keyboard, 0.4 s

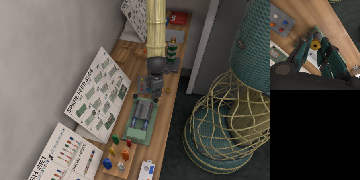R 58 878 599, 0 100 1, 30 0 -95, 22. Base. Camera 1021, -4 82 58, 100 5 0

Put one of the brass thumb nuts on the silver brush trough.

> a46 f6 s79 e27 x21
